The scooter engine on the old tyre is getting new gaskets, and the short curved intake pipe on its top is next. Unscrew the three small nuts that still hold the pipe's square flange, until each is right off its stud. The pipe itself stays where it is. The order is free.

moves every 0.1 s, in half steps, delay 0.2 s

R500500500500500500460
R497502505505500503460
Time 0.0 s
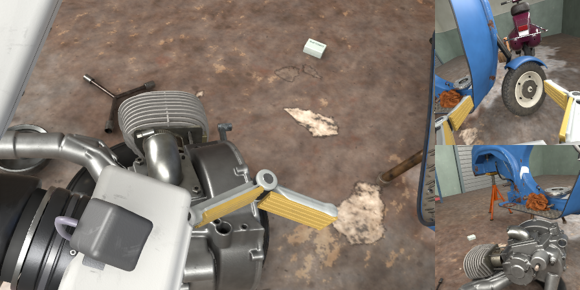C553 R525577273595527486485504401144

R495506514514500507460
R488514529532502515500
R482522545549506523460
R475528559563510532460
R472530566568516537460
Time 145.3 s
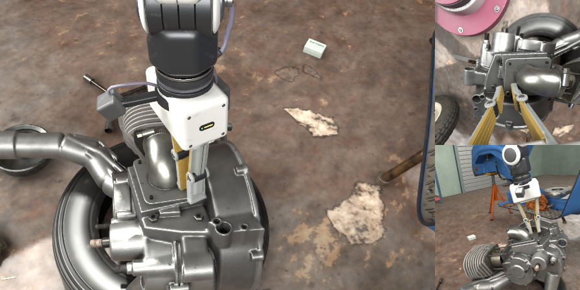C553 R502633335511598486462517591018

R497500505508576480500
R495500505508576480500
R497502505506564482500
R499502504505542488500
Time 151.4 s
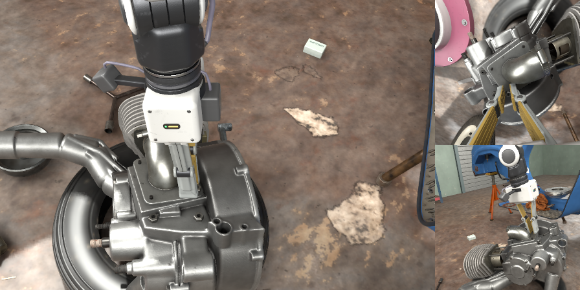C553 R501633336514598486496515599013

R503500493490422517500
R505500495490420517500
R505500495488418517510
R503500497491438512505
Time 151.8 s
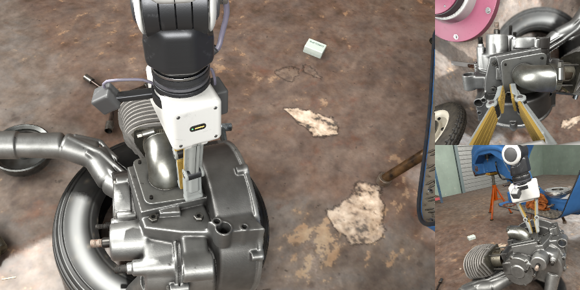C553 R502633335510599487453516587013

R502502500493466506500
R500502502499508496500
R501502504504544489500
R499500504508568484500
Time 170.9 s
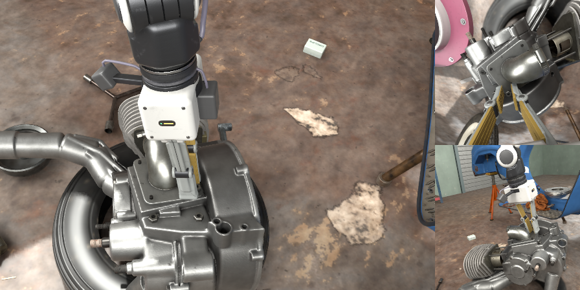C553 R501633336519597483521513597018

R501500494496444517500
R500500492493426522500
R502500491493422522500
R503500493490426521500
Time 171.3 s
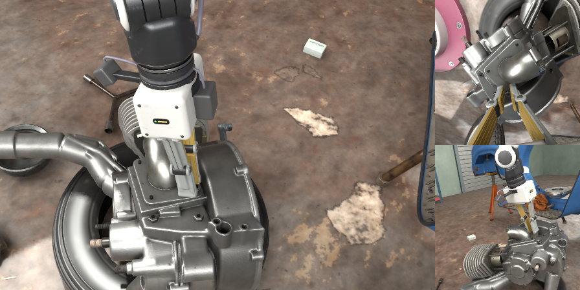C553 R501633336518597484509515599013

R503500493490428519500
R503500493490428519500
R503500495490426519500
R505500495490426517510
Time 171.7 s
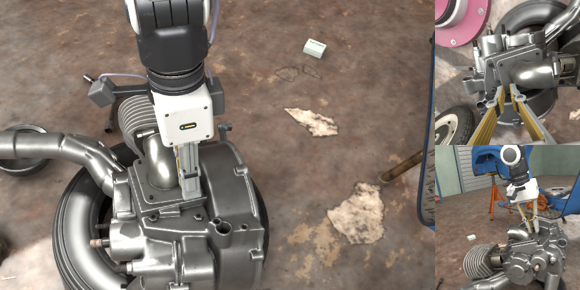C553 R501632335512598486467517593013

R503500497491440512505
R501500498494466508500
R500502500498504499500
R501502504504540491500
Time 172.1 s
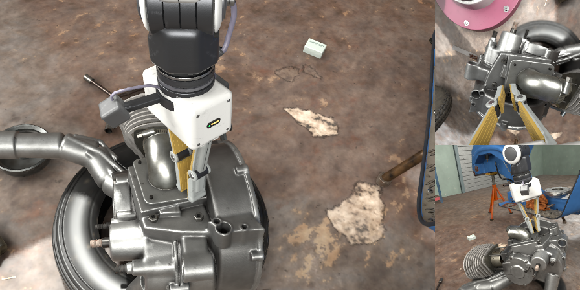C553 R502632334509599486433516572023

R499502506508564484500
R499502506510574481500
R497500507510574481500
R499500504508574482500
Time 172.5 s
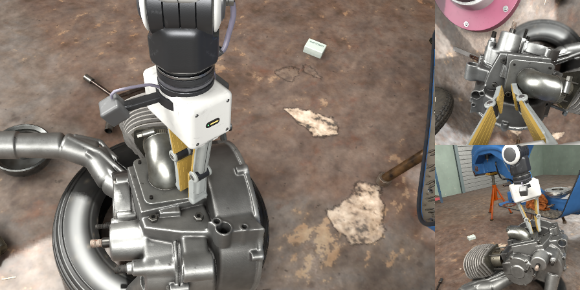C553 R502633335510598486445517581018

R497502505508572480500
R497502505507576478500
R496502507507578478500
R497500507507572478489
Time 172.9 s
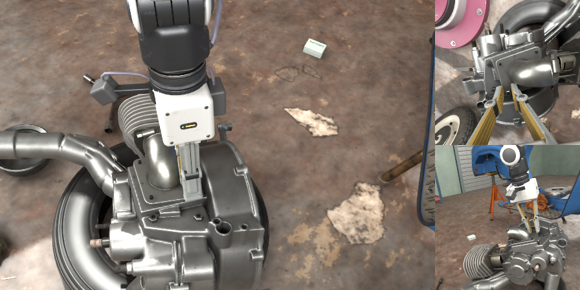C553 R502633335515598485489517598018

R499500504505548486500
R498500500501514496500
R499500496498474509500
R499500494495444515500
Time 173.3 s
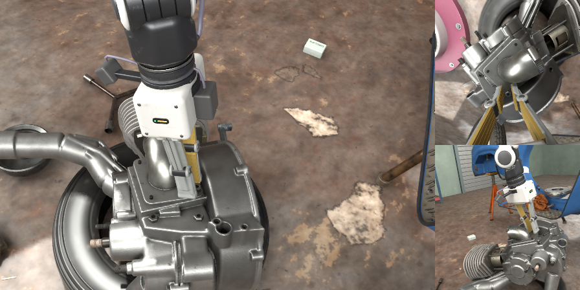C553 R501633336520596482526512596018

R500500492495428522500
R500498492493424522500
R501498494490426521500
R503498493490428519500
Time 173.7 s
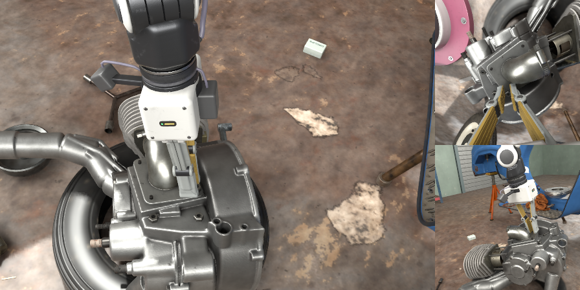C553 R501633336516598485497515599013

R503498493490428519500
R503498495490426519500
R503498495490424517510
R503500495491440512505
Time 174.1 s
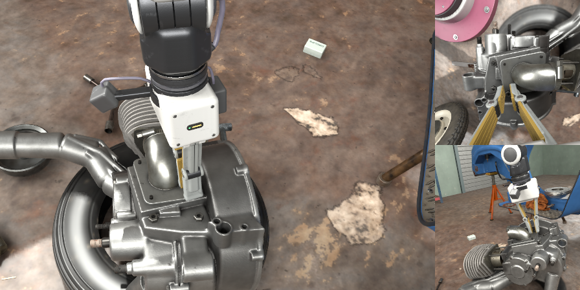C553 R502632335511599487457517589013

R501500498493466506500
R500502500498504499500
R499500504504540489500
R499502506507564484500
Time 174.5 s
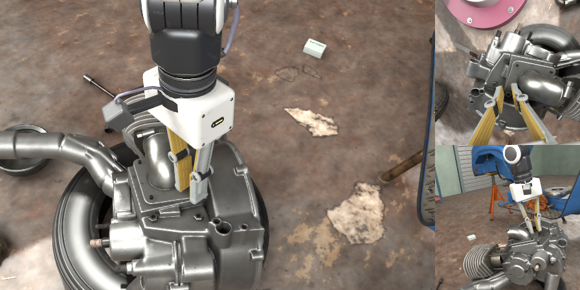C553 R502632334508599485431516571023

R499500506510574481500
R499502506510574481500
R497502505510572481500
R497502505508572480500
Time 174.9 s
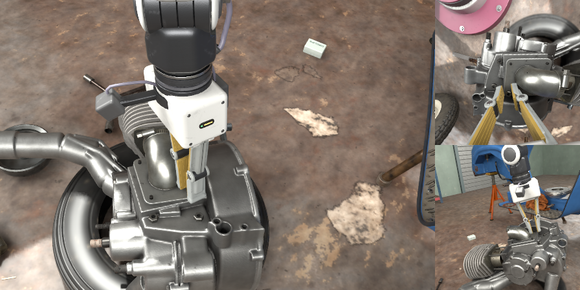C553 R502633335512598486459518590018

R497502505508574480500
R497502507507578478500
R497500507507574478500
R497500505505552485500
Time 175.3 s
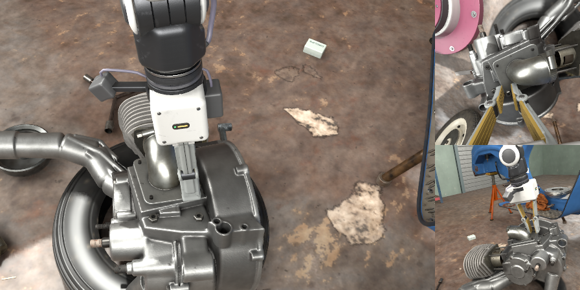C553 R502633336516597484500516599018

R499500502502528491500
hold
hold
hold
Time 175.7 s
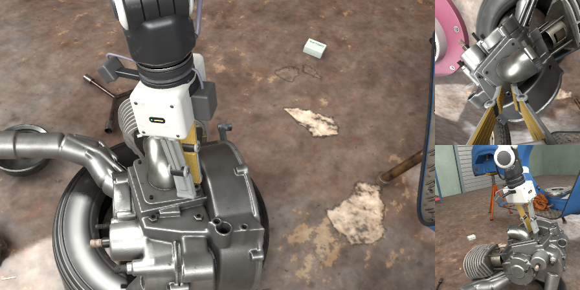C553 R501633336520596482529512595018

R500500500500498502489
R500500500501490504500
R501500498498468509500
R501498496495444515500
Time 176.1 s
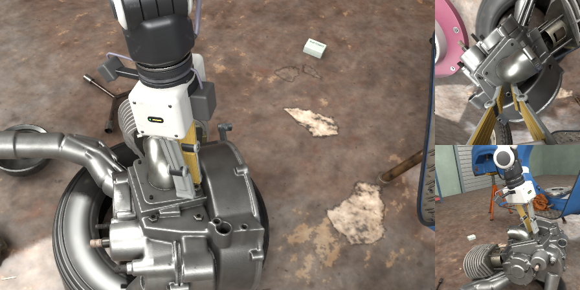C553 R501633336519596482528512595018

R501498494492426520500
R503498493493422522500
R503498493490424521500
R503498493490428521500
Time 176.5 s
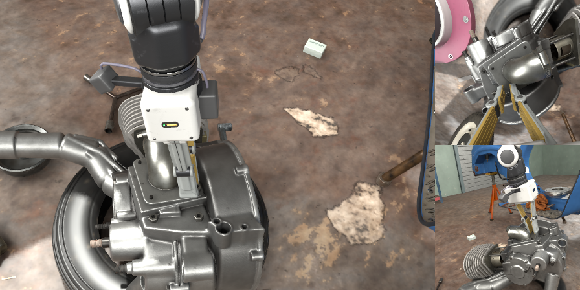C553 R501633336516598485493516598013

R503498495490428519500
R505498495490426519500
R505498495490424517500
R503498497491438512500
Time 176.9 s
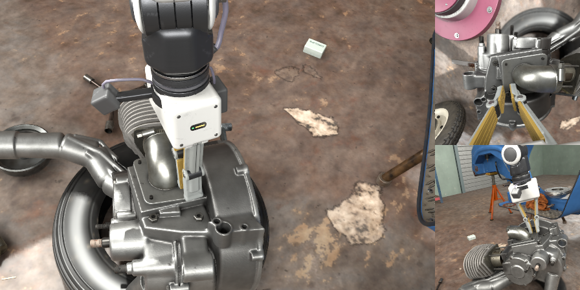C553 R502632335510599487452517586013

R501498498494460508500
R502500500
hold
hold
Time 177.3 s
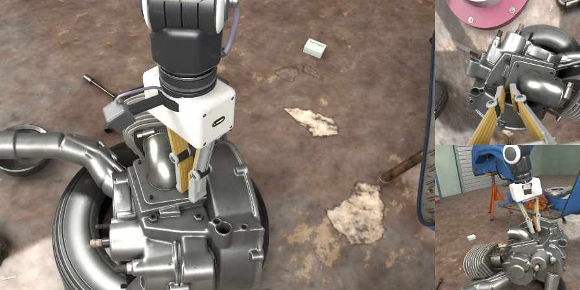C553 R502632334508599486430516570013

hold
R500500500500504498510
R500500502499510496505
R499500502502530491500
R499502504505552486500
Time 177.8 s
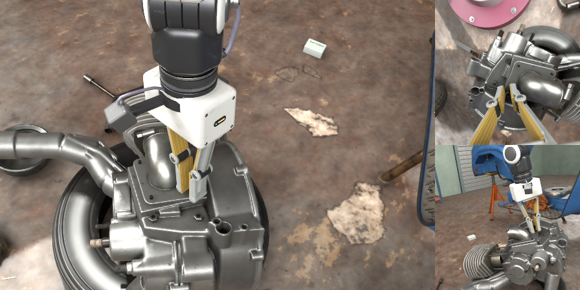C553 R502632334508599486431516570013

R499502506508568484500
R499502504508574482500
R497502505508574482500
R497502505508574480500
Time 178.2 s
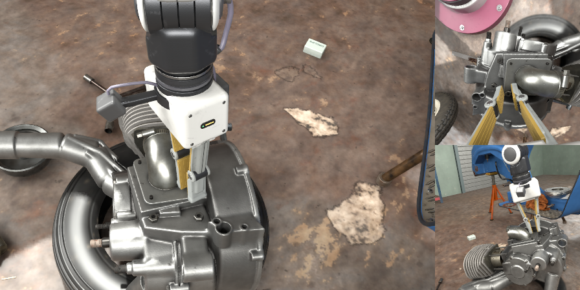C553 R502632335511598486458517589018

R497502505508574480500
R497502505507576478500
R497502507509580477489
R497500507506564480500
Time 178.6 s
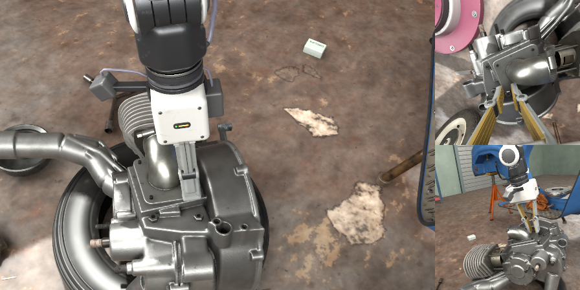C553 R502633336516597484499516599018

R499500504504536489500
R498500500500496500500
R499500496497460513500
R501500494494434520500
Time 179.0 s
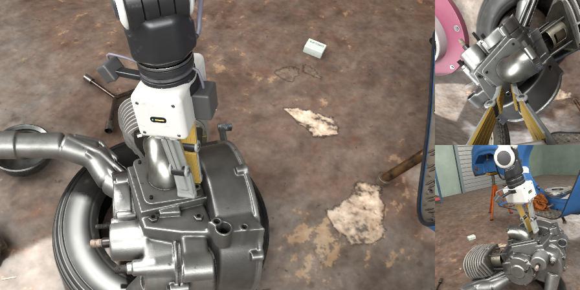C553 R501633336520596482526513596013

R500498492493424522500
R501498494493422522500
R501498494490426521500
R501496494490428519500
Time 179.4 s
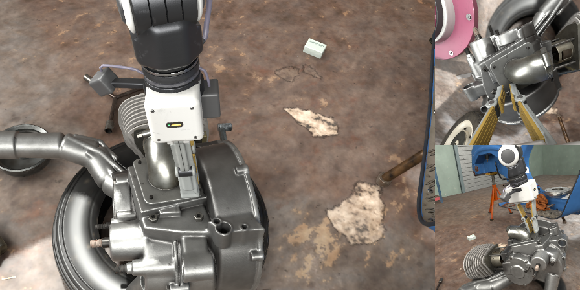C553 R501633336515598486487516598013

R503496495490426519500
R503494495490424519500
R503492497490430517500
R501494498492450510500
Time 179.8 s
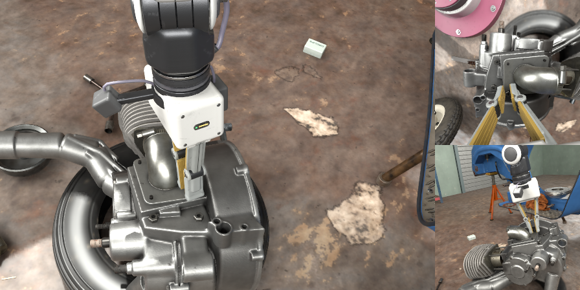C553 R502632335510599487447516583013

hold
hold
hold
hold
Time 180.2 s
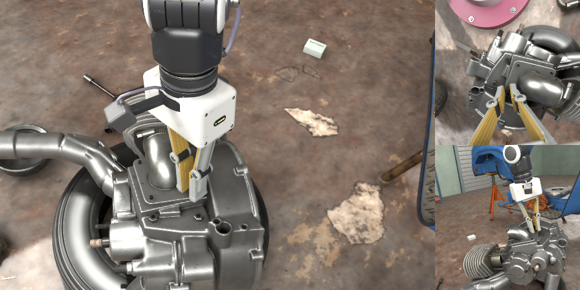C553 R502632334508599486430516570013

R498498500498502499510
R498500500499510496505
R499502502502530491500
R499502502505552488500
R499502504507568484500
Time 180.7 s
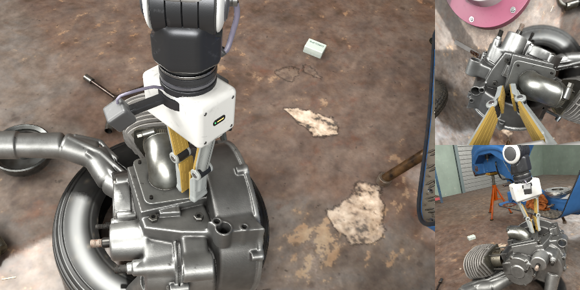C553 R502632334509599486433517573013

R499502506508574482500
R499502506508574480500
R499502504508572480500
R497502505508572480500
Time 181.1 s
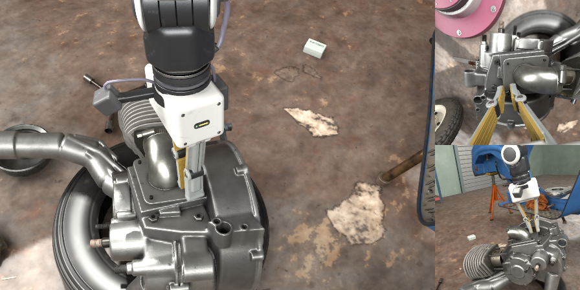C553 R502632335512598486467518593018

R497502505508574480500
R497502507509578477500
R497502507506566480489
hold
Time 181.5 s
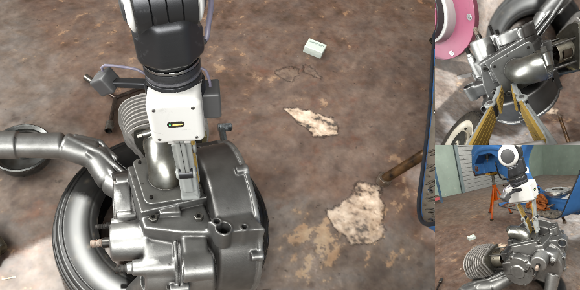C553 R501633336517597484504516599018

R498500500500502500500
R499500496496462511500
R501498494494434520500
R500498492493424522500
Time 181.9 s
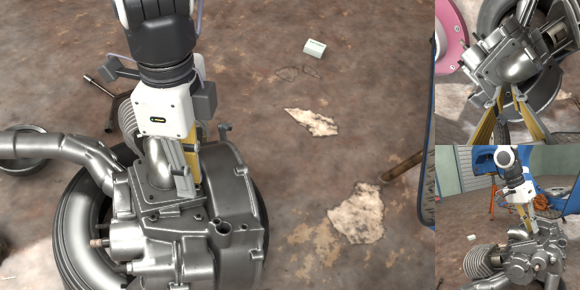C553 R501633336519597483520514597013

R503496493493424522500
R503496493492426520500
R503496495492428518500
R503494495490426517500
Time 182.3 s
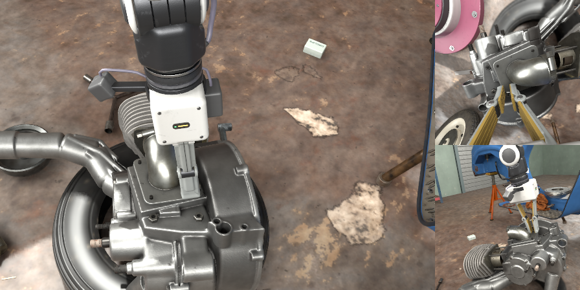C553 R501633335513598486477517596013

R503492497490424517500
R503492497489428515500
R504492499492448510500
hold
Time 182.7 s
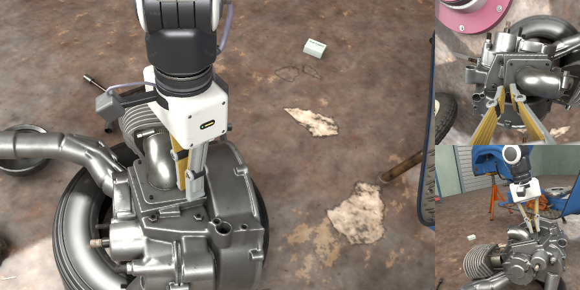C553 R502632334509599486439516578013

hold
hold
hold
R500496502500502498510
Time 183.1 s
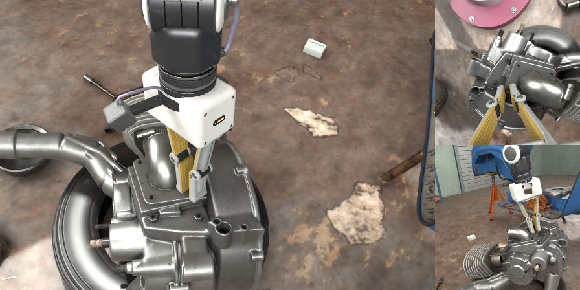C553 R502632334508599486430516569012

R500500502500510498506
R499502502503530493500
R499502504505552488500
R499502504508568482500
R499502504508574482500
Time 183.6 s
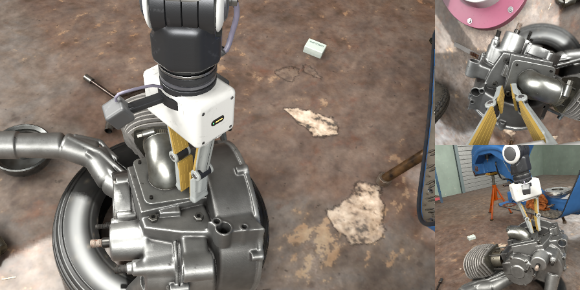C553 R502632335509599486440517578023

R497502503508574480500
R497504503508574482500
R497504503508574480500
R497502505509576477500
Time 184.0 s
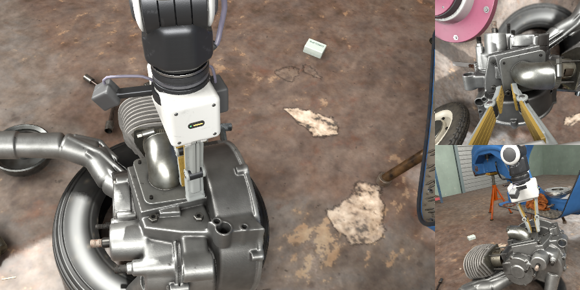C553 R502632335514598485478518596019

R496502507509578475488
R496500507506564480500
R499500502504538489500
R498500500500498502500
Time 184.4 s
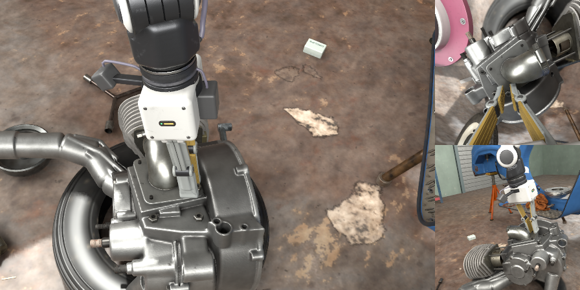C553 R501633336520597483521513597013

R499498496497460513500
R499498494494432520500
R499498494493422522500
R501496494493422522500
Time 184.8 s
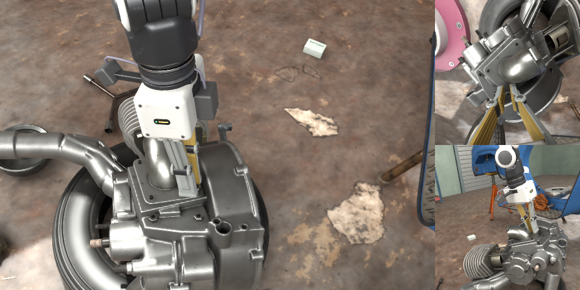C553 R501633336518597484510515598013

R501496494491426523500
R501494494490426521500
R501494496490426519500
R501492496490424519500
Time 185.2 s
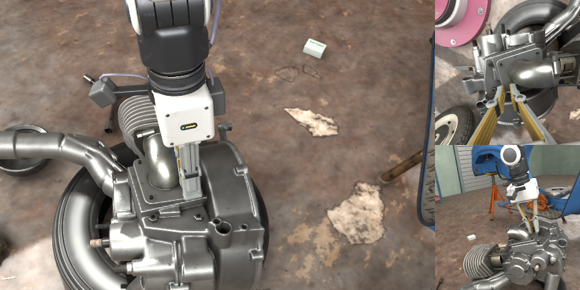C553 R502633335512598486466517593013

R501492496490430517500
R501492498493450512500
hold
hold
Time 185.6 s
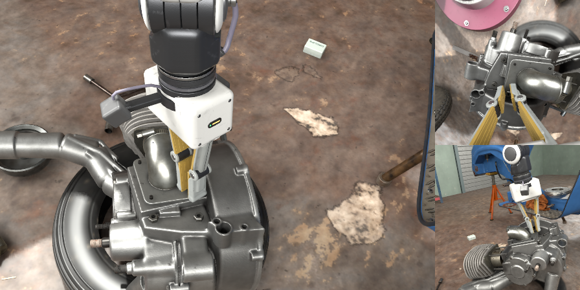C553 R502632334508599486433516572013

hold
hold
R498496500498502499510
R498498500499510496505
R498500500502530491500
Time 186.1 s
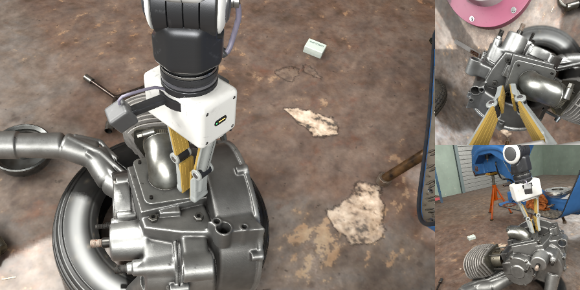C553 R502632334508599486430516569013

R499500502505552488500
R499502504508568484500
R499502506508572482500
R497502505508572482500
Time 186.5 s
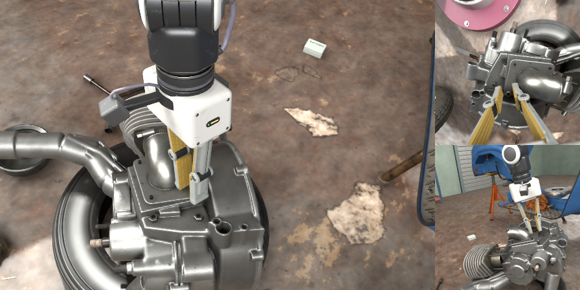C553 R502632335510598486448518584018

R497502505508572482500
R497502505510572479500
R497502505509576477500
R496502507509580475500
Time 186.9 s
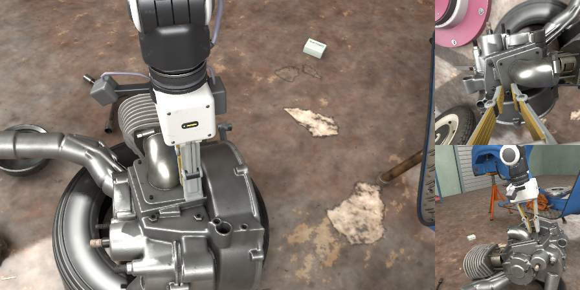C553 R502633335515598485487517598018

R497502507506568480489
R499502504504540489500
R500500500500500500500
R499500496496462511500
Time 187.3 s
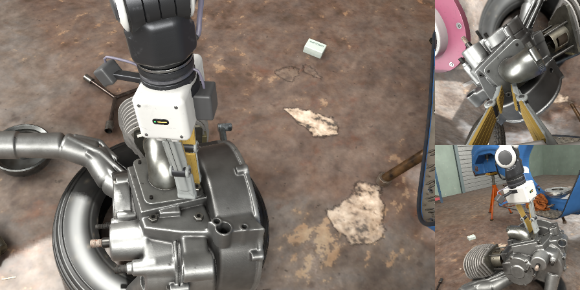C553 R501633336520596482526512596018

R501498494494436520500
R501498494493424522500
R503496493493424522500
R503496493490426521500
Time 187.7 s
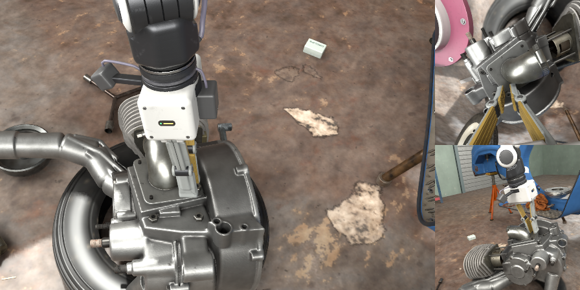C553 R501633336516598485499516599013

R503494495490428519500
R503494495490426517500
R503492497490424517500
R503494497492428516500
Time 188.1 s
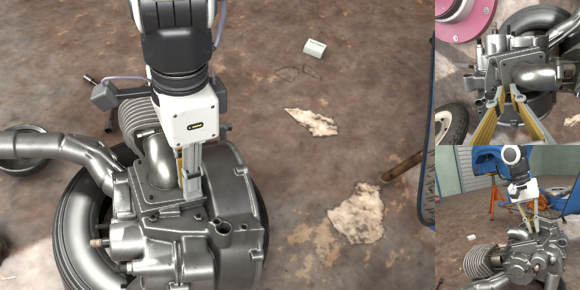C553 R502632335511598486458518589013

R503496497493448512500
R501498498
R500500500499490502500
hold
